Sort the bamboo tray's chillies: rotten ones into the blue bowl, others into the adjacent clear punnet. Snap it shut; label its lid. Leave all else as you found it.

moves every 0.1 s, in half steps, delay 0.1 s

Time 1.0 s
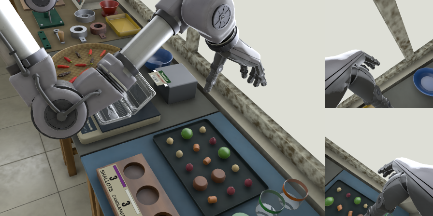C540 R544604402500600500588500547096t515488623i526605624m505606625r484606622l460602603e458593358 L486602541500600500412500453096t515512623i526395624m505394625r484394622l460398603e411593486

hold
Lm500502500
Lm500519499r501511501l501502501
Lm500544485r504542494l505524507
Li500501500m500555462r505563467l511553495
Lm500541456r503550447l512560467
Lm500517469r501522458l507538454
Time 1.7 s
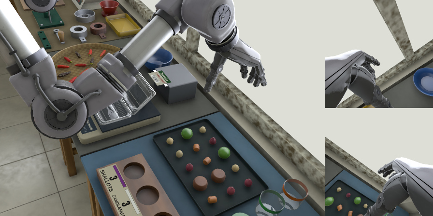C540 R544604402500600500588500547096t515488623i526605624m505606625r484606622l460602603e458593358 L486602541500600500412500453073t515512623i526396625m505453591r489457590l472452597e411593486

Lr500504480l501510466
Lm500501494r500501493l499498485
Li500501501m500500496r500499495l500499494
R488502506500490500500 L488504504499496494500t500497501i499508501r500499496
R470508515499474502500 L467510509499490484500t500493501i499511501
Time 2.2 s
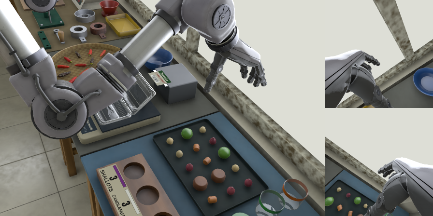C540 R544604402500600500588500548096t515488623i526605624m505606625r484606622l460602603e458593358 L486602541501600500412501452071t515512623i526396625m505457575r489460567l473462561e411593486

R451514522497460500500 L448514512499488480500t500490501i499512500l500500499
R440514526499450502500 L442516513498488482500t500489500i499510495
R436516528502446501500 L444516514499490484500t500490498i499510491
R439514528502446501500 L444516514500492486500t500490493i499510487
R436516528504448501500 L442516513501492488500t500490489i499509489
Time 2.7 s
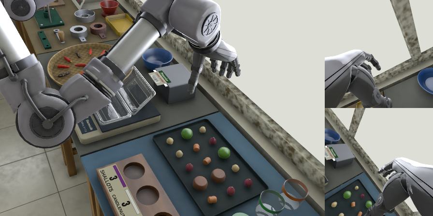C540 R528608409500600499557501582096t515488623i526605624m505606625r484606622l460602603e453593352 L472607545518598500419515443042t515495622i524418616m505456575r489460566l473463560e389602487

R436516528506450502500 L444516514501494491500t500490486i499509493
R439516528509450501500 L445516515500496493500t500490490i499510497
R439514528512450501500 L445516515500496493500t500490495i499510499
R436516528513452502500 L446516514t500489499i499505500
R437516527515454503500 L445518513501500498500t500490500i499505500
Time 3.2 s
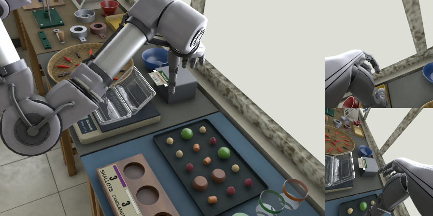C540 R512612416499600506518495598096t515488623i526605624m505606625r484606622l460602603e449594348 L458610548524597502423520440021t515480608i523432609m505456575r489460566l473463560e370604491

R439516528518456503500 L445516515t500500499i500501500m500500499
R439516528520456502500 L445516515502502501500t501500499i500503499m500500497r500500497l500500498
R440516526524460504500 L446516514t500503500i500501500m500501500r500499500l500499500
R438516525525462506500 L446516514502504504500t500497500m500500501r500500501l500500501
R438516525527466507500 L446516514501506508500t500496501l500500501
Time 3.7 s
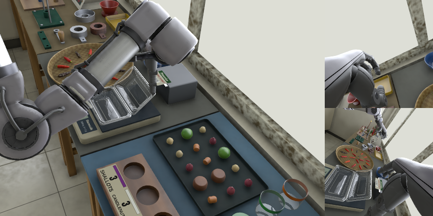C540 R494616425491597524475474593096t515488623i526605624m505606625r484606622l460602603e443595347 L442615552523597503421520442014t516476608i522436609m505457574r489460566l473462559e341598503

R440518526530470509500 L447516517500508510500t500497500
R447516524530474509500 L447514517500508510500t500499499i500503499m500500499r500500499l500500499
R452514520528480510500 L448514515499508512500t499500500i500501500m500501500r500499500l500501500
R468510511519488508500 L449516513500510514500t500499500i500501500m500501500r500500499l500501500
R489504505 L448516515499510516500i500499501m500500501r500500501l500500501
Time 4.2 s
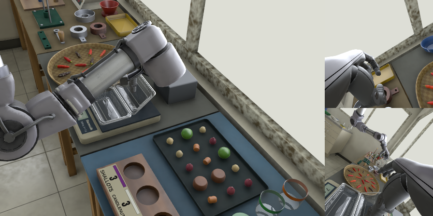C540 R479620431477587544459450577096t515488623i526605624m505606625r484606622l460602603e437597348 L427620556512599502415512449010t515473608i522437609m505457574r489460566l473463559e322580520

R499500502 L451514514497510518500l500499500
R500500503500500500500 L455514515497510518500i500499500
R500500500 L469510510498508513500
hold
hold
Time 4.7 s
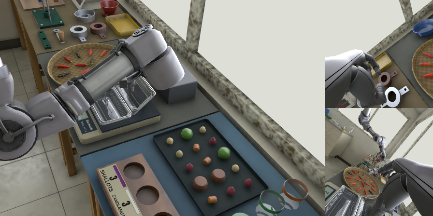C540 R479620432476586544459450576096t515488623i526605624m505606625r484606622l460602603e437597348 L417623559500600500411500455010t516472608i522436609m505457575r489460567l473462559e315561534

hold
hold
B500499500
B499494500
B499484500
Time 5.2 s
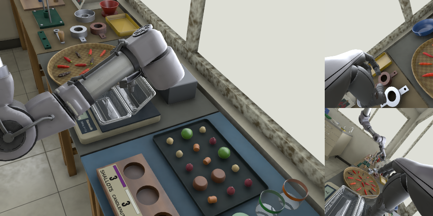C540 R479620431476586544459450576096t515488623i526605624m505606625r484606622l460602603e438597347 L417622559500600500411500455010t516472608i522436609m505457575r489460567l473462559e316561534

B498472500
B497462500
B496453500
B495446500
B495440500
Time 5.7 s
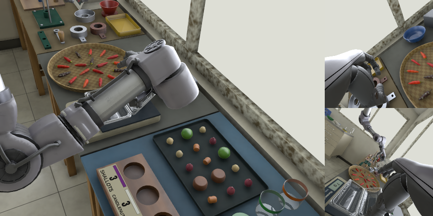C540 R488620411476586544459450576096t515488623i526605624m505606625r484606622l460602603e446597327 L426622539500600500411500455010t516472608i522436609m505457575r489460567l473462559e324561514

B495436500
B495433501
B494433501
B494435500
B495440500
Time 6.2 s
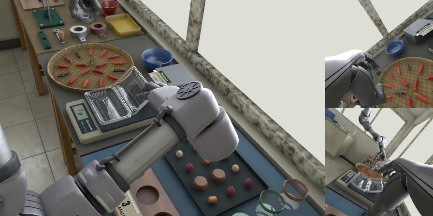C540 R503620378476587544459450576096t515488623i526605624m505606625r484606622l460602603e461597295 L440623505500600499411500455010t516472608i522436609m505457575r489460567l473462559e338561481

B496444500
B496453500
B497461500
B497471500
B498481500
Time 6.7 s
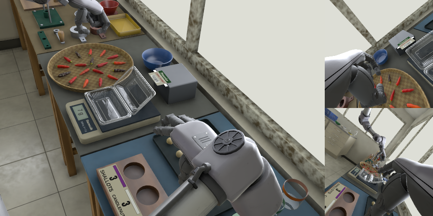C540 R512620355476586544459450576096t515488623i526605624m505606625r484606622l460602603e470597272 L450623483500600500411500455010t516472608i522436609m505457575r489460567l473462559e348561458

B499492500
hold
hold
hold
hold
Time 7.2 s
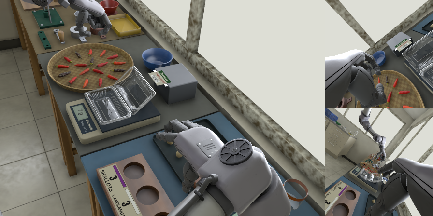C540 R513620354476586544459450576096t515488623i526605624m505606625r484606622l460602603e471597270 L451622482500600500411500455010t516472608i522436609m505457575r489460567l473462559e349561457

hold
hold
R500504500 L500504500
R500516500e500516500 L500516500e500516500
R500532500e500534500 L500532500e500530503
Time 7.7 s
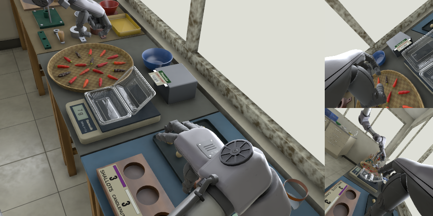C540 R513621354476586544459450576096t515488623i526605624m505606625r484606622l460602603e471597271 L451623481500600500411500455010t516472608i522436609m505457575r489460567l473462559e349561456

R500546500e500544500 L500546500e501550496
R500548500e499544502 L500548500e502558490
R500544500e499542502 L501544498e502550494
R500534500e502540497 L500534500e499526512
R500518500e503524495 L499518502e499506516
